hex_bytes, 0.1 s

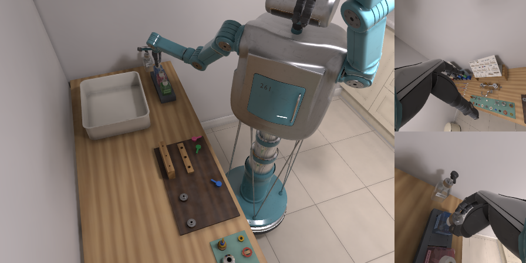R -235 1006 1443, -1 100 -4, 5 4 100, 34, tips 16 21 124, 24 69 125, 7 71 125. L 214 266 556, -9 98 -16, 46 19 87, 96, tips 15 12 123, 21 -106 124, 4 -106 125. Base. Camera 1133, 0 75 66, 100 0 0

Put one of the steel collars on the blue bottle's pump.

8027FF80483D7E759090780080F800800800800800800800800800800800800800000800800800800800800800800800800800800
